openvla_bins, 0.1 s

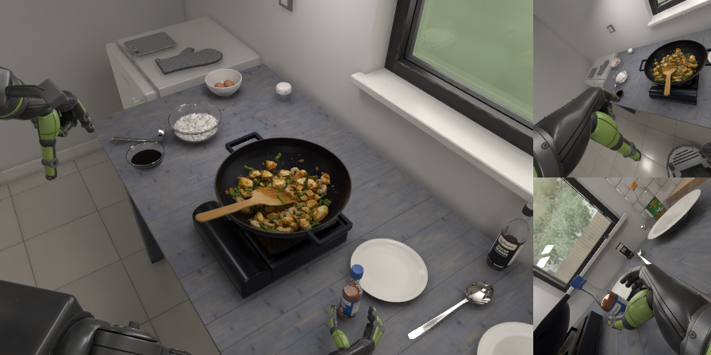R 196 304 970, 6 -69 72, 100 3 -6, 69, tips 15 5 125, 21 89 125, 4 89 125, -12 90 122, -27 88 110. L -318 -48 699, 1 72 69, -21 68 -70, 72, tips 15 12 123, 15 -106 124, 6 -44 75, -10 -40 66, -21 -39 60. Camera 984, -1 -72 -69

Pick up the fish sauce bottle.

128 122 135 128 127 128 160 128 128 128 128 128 128 128 128 128 128 128 128 128 128 128 128 128 128 128 128 128 191 128 128 128 128 128 128 128 128 128 128 128 128 128 128 128
